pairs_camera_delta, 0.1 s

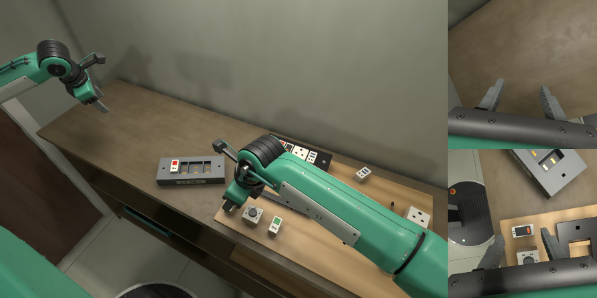R 25 124 624, -23 52 83, 49 -67 56, 62. L -418 -161 811, 11 36 93, 44 82 -36, 61. Base. Camera 635, -4 -65 -76

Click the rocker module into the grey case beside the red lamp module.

R: position x=-1 y=+9 z=+11 rotation rx=+0.0 ry=+0.1 rz=+0.1 | L: position x=+0 y=+0 z=+0 rotation rx=+0.0 ry=+0.1 rz=+0.0 | base forward=+0 left=+0 turn_left=+0.0
